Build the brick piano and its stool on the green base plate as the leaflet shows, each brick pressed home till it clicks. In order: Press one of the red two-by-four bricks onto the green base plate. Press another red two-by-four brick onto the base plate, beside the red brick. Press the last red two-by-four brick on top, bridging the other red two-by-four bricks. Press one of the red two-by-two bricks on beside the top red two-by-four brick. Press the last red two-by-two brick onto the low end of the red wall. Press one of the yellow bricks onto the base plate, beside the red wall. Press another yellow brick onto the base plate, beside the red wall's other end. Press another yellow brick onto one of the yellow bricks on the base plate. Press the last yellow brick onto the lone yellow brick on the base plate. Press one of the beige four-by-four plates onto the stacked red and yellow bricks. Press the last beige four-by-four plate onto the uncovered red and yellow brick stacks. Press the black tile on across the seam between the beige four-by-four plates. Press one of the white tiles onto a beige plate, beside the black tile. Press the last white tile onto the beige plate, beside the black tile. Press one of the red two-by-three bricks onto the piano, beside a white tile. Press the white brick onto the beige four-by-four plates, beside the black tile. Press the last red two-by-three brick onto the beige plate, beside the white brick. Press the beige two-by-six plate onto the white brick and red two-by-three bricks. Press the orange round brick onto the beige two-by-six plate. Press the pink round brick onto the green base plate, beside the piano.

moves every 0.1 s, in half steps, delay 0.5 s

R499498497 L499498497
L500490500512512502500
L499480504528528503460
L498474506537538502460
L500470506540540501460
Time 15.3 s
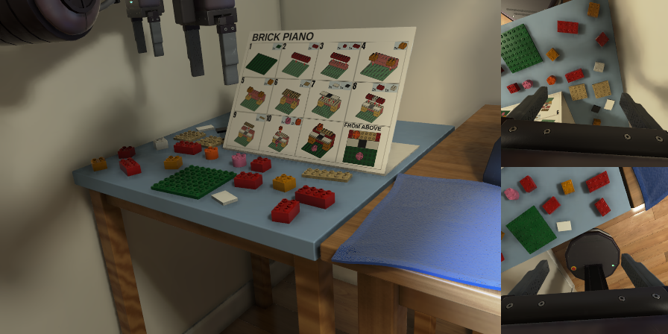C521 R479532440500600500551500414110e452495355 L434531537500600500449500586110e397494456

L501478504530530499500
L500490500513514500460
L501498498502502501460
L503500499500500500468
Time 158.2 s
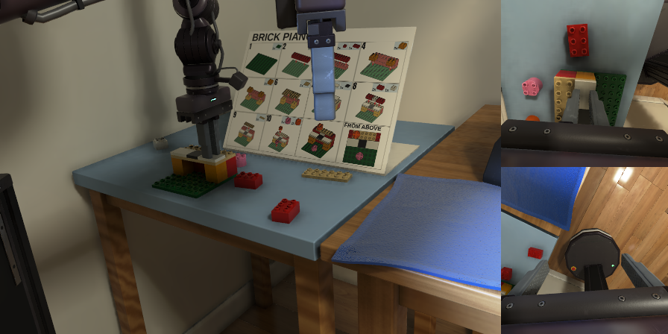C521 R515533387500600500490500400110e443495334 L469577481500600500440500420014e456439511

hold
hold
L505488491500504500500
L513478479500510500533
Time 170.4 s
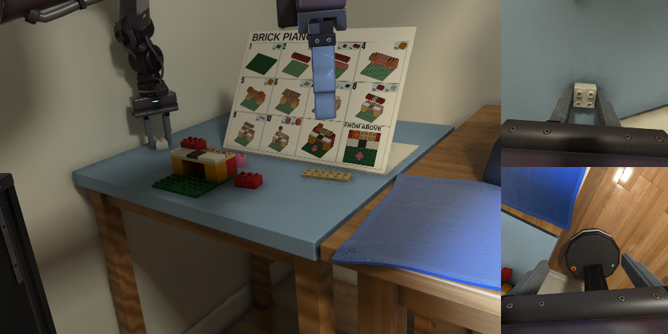C521 R515533387500600500490500400110e443495334 L428589549500600500409500459031e444460503

L515430475500490500500
L525426458500486500500
L542444432500482500500
L557464410498478499500
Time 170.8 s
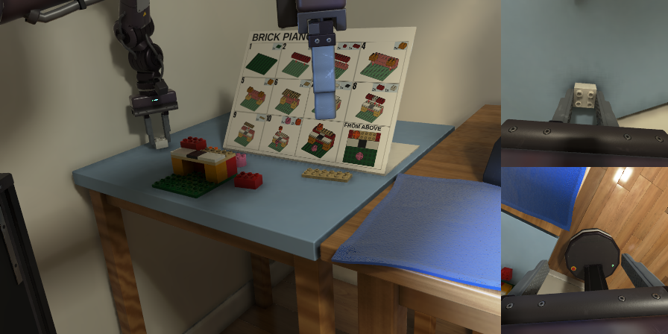C521 R515533387500600500490500400110e443495334 L428588549500600500409500458030e444459504

L564478401498474499500
L566486402498472499500
L566490402498470499500
L566490404500472500500
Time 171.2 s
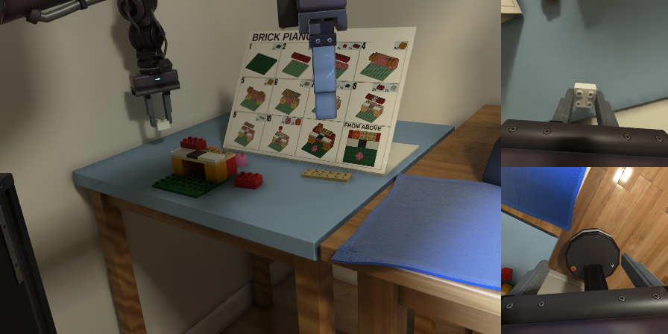C521 R515533387500600500490500400110e443495334 L433574543500600501413500451030e451439512

L565488406500476500500
L561490411500480500500
L553494423500486500500
L542502438498490499500
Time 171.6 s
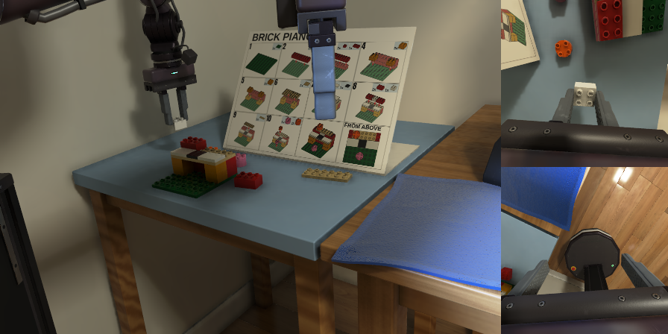C521 R515533387500600500490500400110e443495334 L447569522500600500425500434030e450425514

L527508458498494499500
L514510477500496500500
L503506491
L499502497
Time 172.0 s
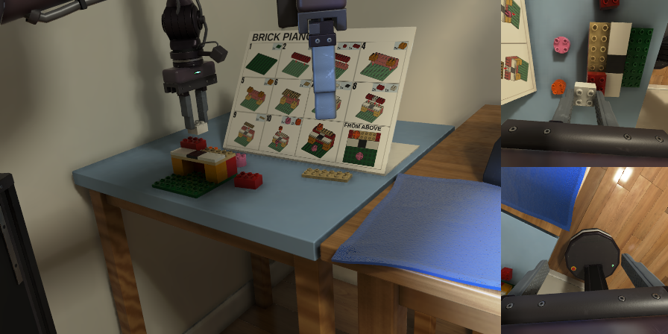C521 R515533387500600500490500400110e443495334 L462567502500600501437501422030e450423514

hold
hold
L495502496
L491506495
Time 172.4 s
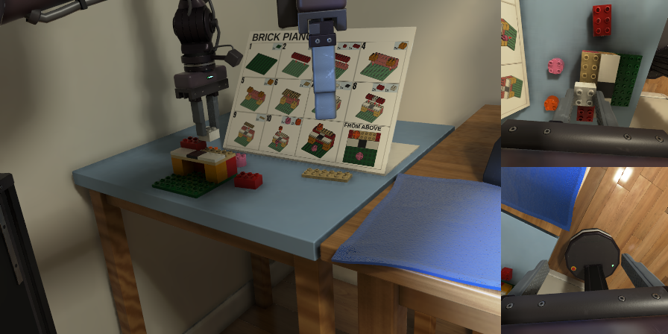C521 R515533387500600500490500400110e443495334 L467569494500600500441500420030e453427514

L491512497500502500500
L491516497
L490516499
L492514497
L496510499
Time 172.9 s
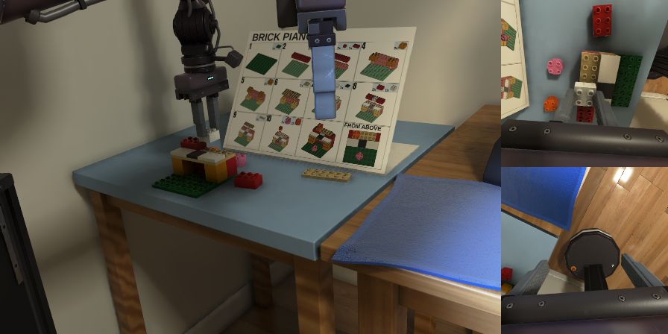C521 R515533387500600500490500400110e443495334 L467570494500600500441500420030e453428513

L498508499
L498514499
L498524499
L498528499
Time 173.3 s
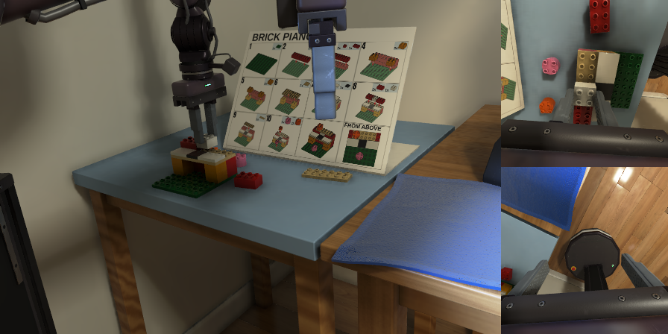C521 R515533387500600500490500400110e443495334 L465573494500600500440500420030e454430513

L499530497
hold
hold
L498516499
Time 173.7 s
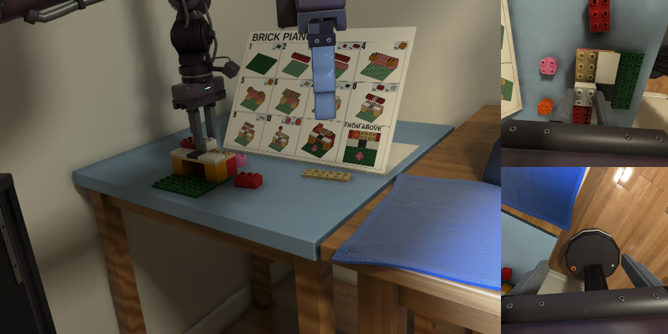C521 R515533387500600500490500400110e443495334 L465574494500600500440500420030e455432513

L496510499
hold
hold
L498508499503500499500
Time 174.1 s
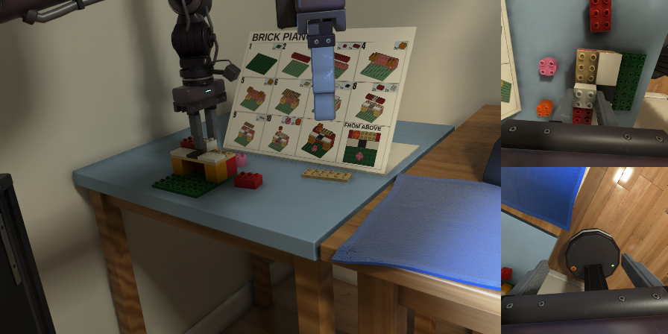C521 R515533386500600500490500400110e443495334 L465576494500600499440499420031e456433512

hold
hold
L498498499
L497490497
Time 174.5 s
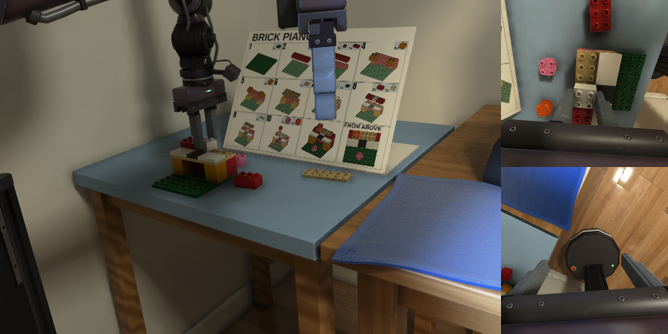C521 R515533387500600500490500400110e443495334 L465576494500600499440499420031e455433512

L497490497
hold
L499496497
hold
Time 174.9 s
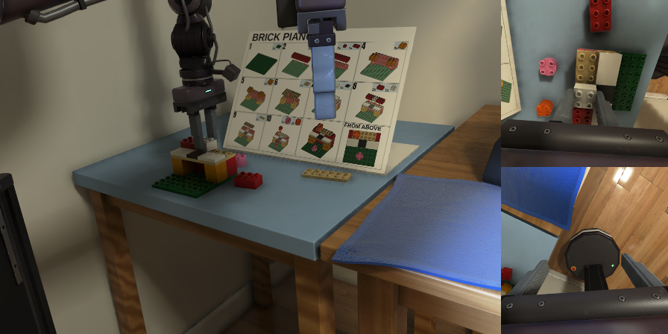C521 R515533387500600500490500400110e443495334 L465576494500600500440500420031e455433512

hold
L498500499
L497500501
L497500501
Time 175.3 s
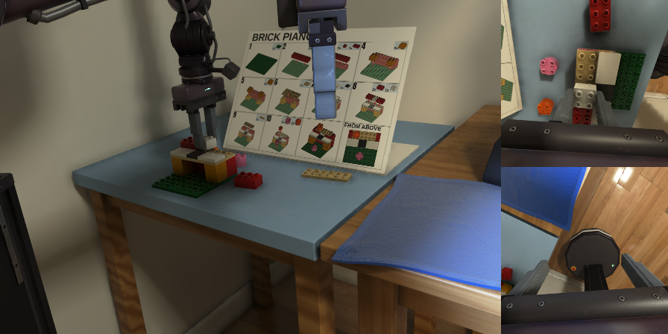C521 R515533387500600500490500400110e443495334 L465575494500600500440500420031e455432513

hold
hold
L496500499500498500500
L496502499
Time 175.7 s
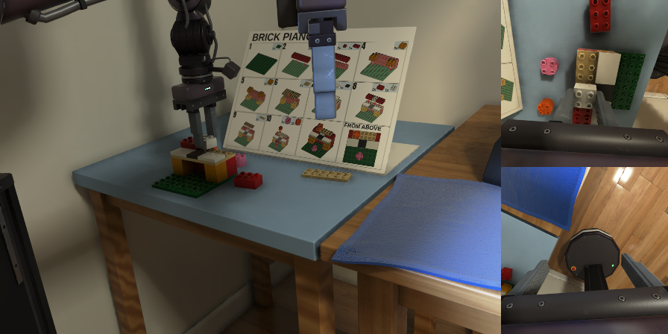C521 R515533387500600500490500400110e443495334 L465574494500600500440500420031e455432513

L498504499500498500500
L499504497
L497506497
L496508499
L498514499
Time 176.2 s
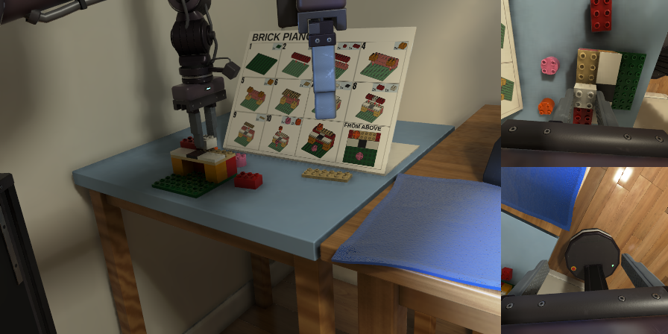C521 R515533387500600500490500400110e443495334 L465575494500600500441500420031e455432513

L498522499
L498528499
L498534499
hold
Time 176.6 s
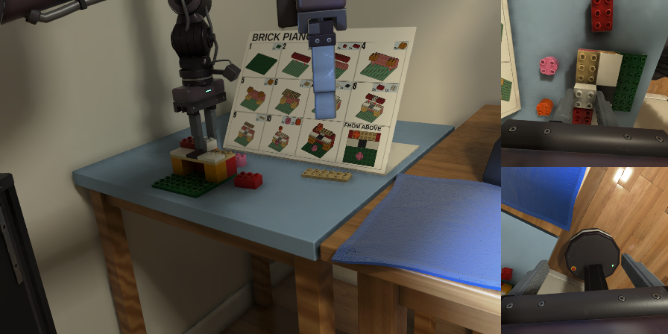C521 R515533387500600500490500400110e443495334 L465576494500600500441500419031e455433512

hold
L498524499
L498518499
L498516499
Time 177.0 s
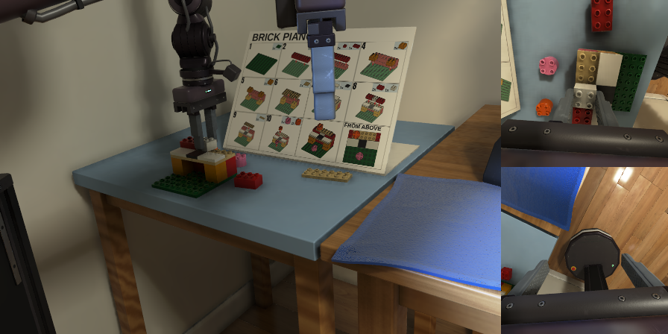C521 R514533386500600500490500400110e443495334 L465576494500600499441499419031e456433512

hold
hold
L498508499
L498502499503500499510
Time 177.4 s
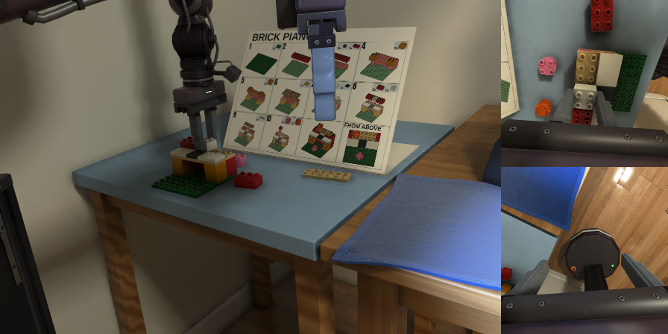C521 R515533386500600500490500400110e443495334 L465576494499600499441499419031e456434512

L498500499503500499506
hold
hold
hold
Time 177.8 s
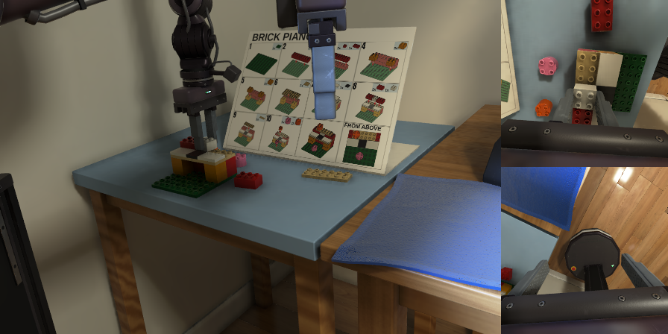C521 R515533387500600500490500400110e443495334 L465576494499600499441499419031e456433512

hold
L498500499500500500503
hold
hold
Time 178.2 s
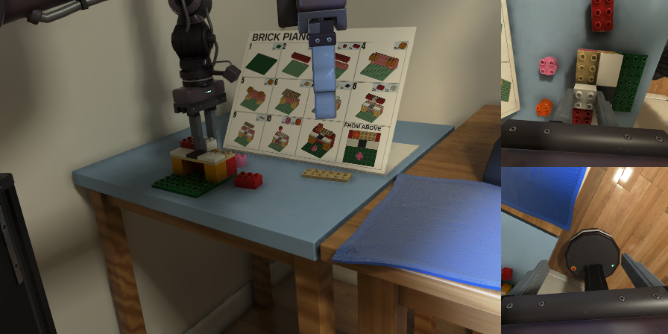C521 R515533387500600500490500400110e443495334 L465576494500600500441500419033e455433512

L499496497
L499494497501500498460
hold
L498498499500500500500
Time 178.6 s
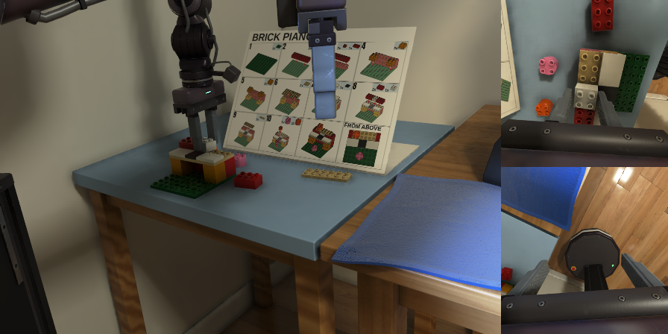C521 R515533387500600500490500400110e443495334 L465576494500600500441500419037e456433512

hold
hold
hold
hold
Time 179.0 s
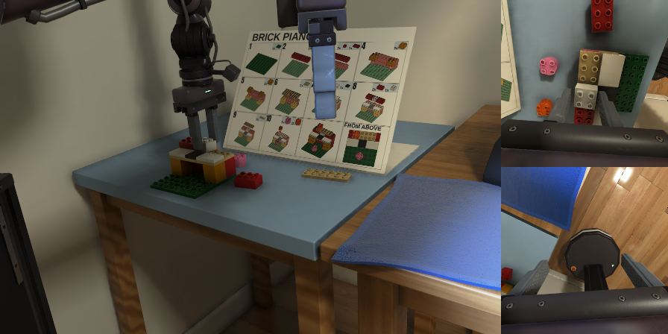C521 R515533387500600500490500400110e443495334 L465576494500600500441500419040e455433512

L499494497
L499490497
hold
hold
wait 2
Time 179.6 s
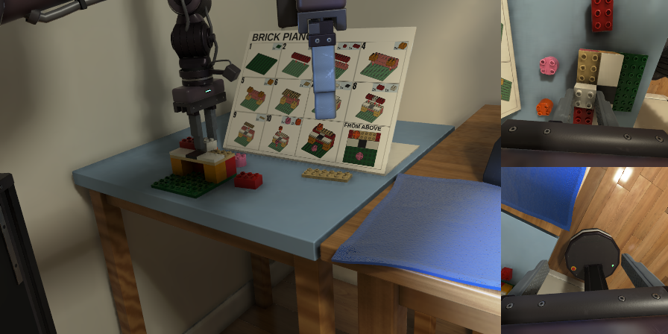C521 R515533387500600500490500400110e443495334 L465576494500600500441500419031e455433512

hold
L497496497
hold
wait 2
L498500499500498500500
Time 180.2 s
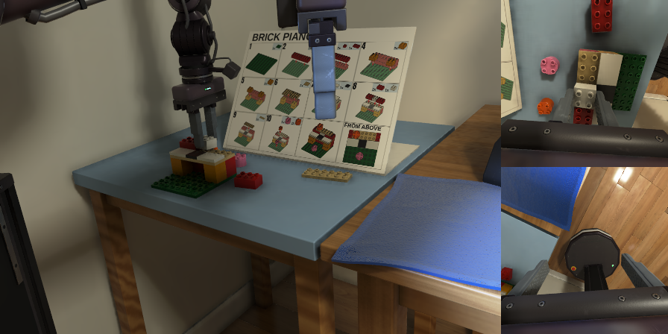C521 R515533387500600500490500400110e443495334 L465575494500600500441500419031e455432513

L496502499500496500500
L494504498
L496506499
L496506499
L496508499
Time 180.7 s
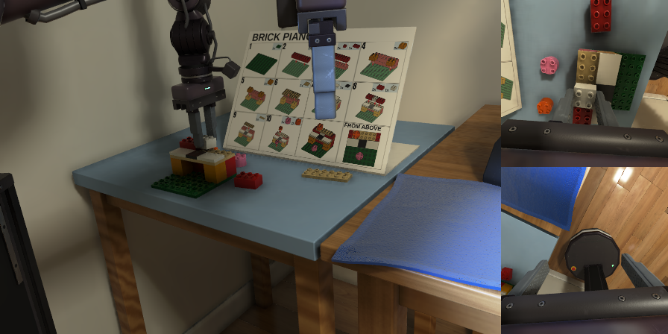C521 R515533387500600500490500400110e443495334 L465574494500600500441500419031e455432513

L499514497
L498522499
L498528499
L498532499
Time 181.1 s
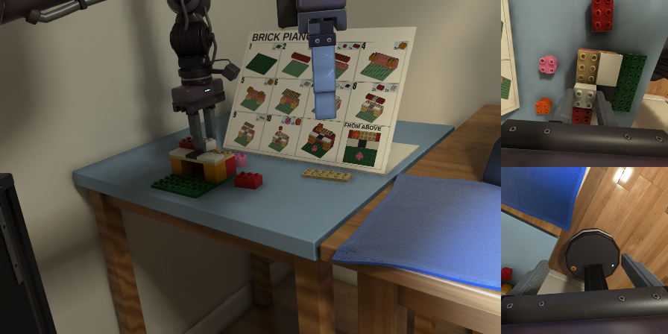C521 R515533387500600500490500400110e443495334 L465575494500600500443500418031e455433513

L498532499
hold
L498522499
L498516499
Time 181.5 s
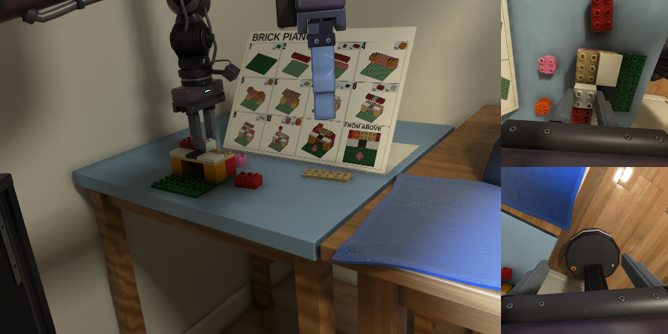C521 R515533386500600500490500400110e443495334 L465576494500600499443499418031e455433512

hold
L498514499
hold
hold
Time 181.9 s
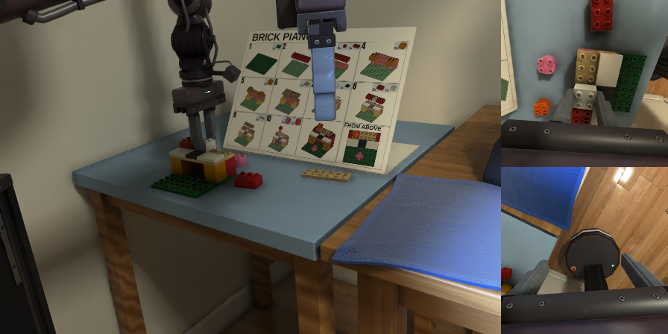C521 R515533386500600500490500400110e443495334 L465576494499600499443499418031e456434512

L498508499
L498500499503500499510
L498500499503500499506
hold
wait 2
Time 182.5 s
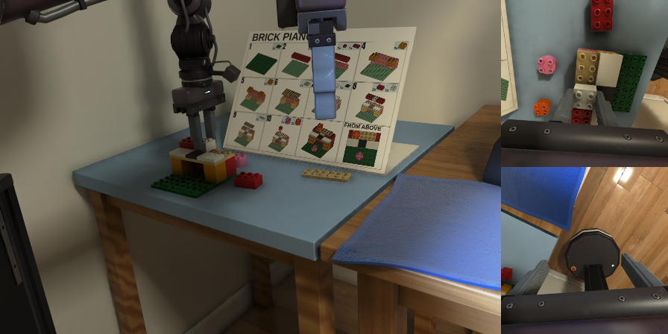C521 R515533387500600500490500400110e443495334 L465576494500600499443499418031e455433512

hold
L499498497
L501496498
L501494498500500500503
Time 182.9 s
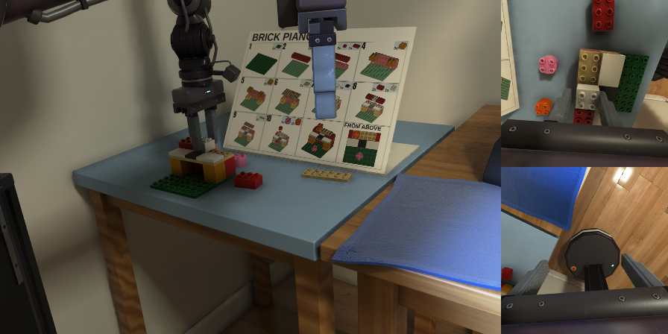C521 R515533387500600500490500400110e443495334 L465576494500600500443500418041e455433512

hold
hold
L499498497500500500460
hold
